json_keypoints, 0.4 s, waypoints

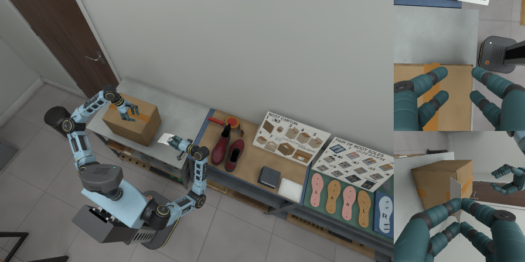R 461 -50 338, 1 94 -34, 0 34 94, 0, tips 18 -3 130, 19 7 130, -19 6 130, -19 -5 130. L 464 231 387, 6 -34 -94, -99 -16 0, 30, tips 19 23 131, 19 -23 131, -19 -23 131, -19 23 131. Base. Camera 103 -441 1482, 39 23 -89, 51 -86 0
{"right": {"points": [459.5, -163.0, 378.4, 461.1, -53.5, 328.3, 461.1, -46.7, 347.1], "thumb": [18.5, -2.8, 130.4], "index": [18.6, 7.4, 130.2], "middle": [-18.6, 5.6, 130.0], "ring": [-18.6, -4.7, 129.6]}, "left": {"points": [457.0, 272.1, 499.4, 439.5, 227.4, 386.6, 488.7, 235.5, 386.8], "thumb": [18.6, 23.1, 131.4], "index": [18.6, -23.0, 131.0], "middle": [-18.6, -22.8, 130.8], "ring": [-18.6, 22.8, 131.2]}, "base": [0.0, 0.0, 0.000]}

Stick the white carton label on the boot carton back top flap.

{"right": {"points": [459.4, -159.9, 378.8, 461.0, -50.5, 328.4, 460.9, -43.6, 347.4], "thumb": [18.5, 16.8, 118.7], "index": [18.6, -21.6, 111.2], "middle": [-18.6, -21.2, 111.2], "ring": [-18.6, 20.0, 113.5]}, "left": {"points": [456.9, 275.3, 498.8, 439.3, 230.5, 386.0, 488.7, 238.7, 386.2], "thumb": [18.6, 23.3, 131.4], "index": [18.6, -23.3, 131.1], "middle": [-18.6, -23.6, 131.5], "ring": [-18.6, 23.6, 131.3]}, "base": [5.2, 109.8, 0.076]}
